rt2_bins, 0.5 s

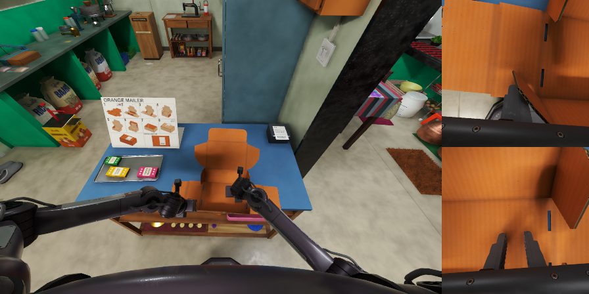R 463 -76 817, 31 0 -95, -1 -100 0, 25. L 400 145 829, 33 -15 -93, -6 -99 14, 0. Base. Head 0 50. Camera 129 1 1578, 64 0 -77, 0 -100 0

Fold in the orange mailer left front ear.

0 128 128 128 128 128 128 197 148 88 128 128 128 128 254 128 128 128 128 128
